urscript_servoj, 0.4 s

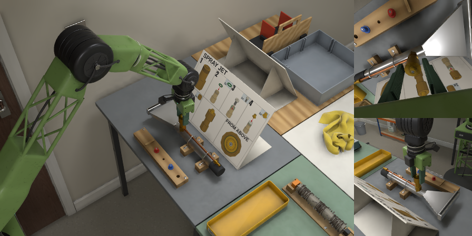R joints -4 41 95 0 44 -165, 896 64 947, 0 0 -100, 19 98 0, 43. Torso joints 611. Base. Camera 242 -821 2232, 38 53 -76, 81 -58 0
servoj([-0.0771, 0.7089, 1.6592, -0.0051, 0.7746, -2.8731])
rq_move(149)
set_torso([0.611])
set_base([0.000, 0.000, 0.0000])

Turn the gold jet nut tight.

servoj([-0.0771, 0.7089, 1.6592, -0.0052, 0.7746, -2.8651])
rq_move(247)
